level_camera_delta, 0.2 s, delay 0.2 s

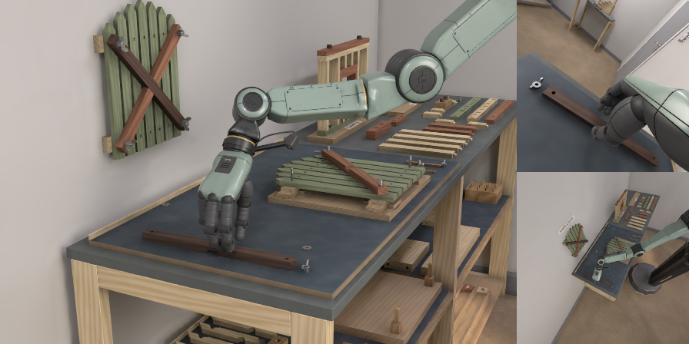R -62 528 1288, 0 100 0, -48 0 -88, 36, tips 20 29 149, 31 83 150, 8 83 150, -13 48 80. Base. Camera 580, -1 29 96, 100 2 0

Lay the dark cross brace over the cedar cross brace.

R500522500500500500499t500500500i500500500m500500500r500500500
